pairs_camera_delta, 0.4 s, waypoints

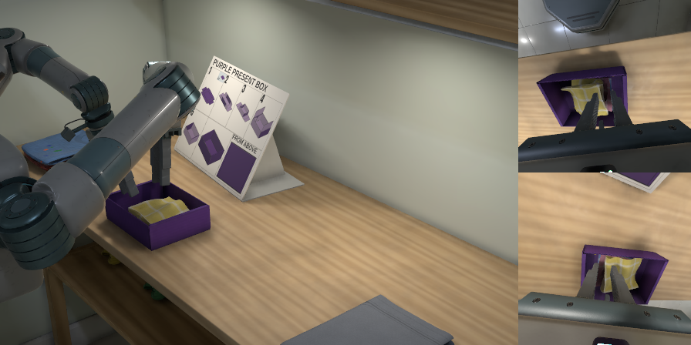R -246 17 2106, -1 98 22, 60 18 -78, 28. L -318 41 2058, 29 86 42, -60 -18 78, 28. Base. Camera 1754, -3 -91 -41

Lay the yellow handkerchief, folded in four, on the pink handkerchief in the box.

R: position x=+13 y=-33 z=-18 rotation rx=+0.1 ry=+0.1 rz=-0.1 | L: position x=-3 y=-7 z=-4 rotation rx=+0.1 ry=+0.0 rz=-0.1 | base forward=+0 left=+0 turn_left=+0.0
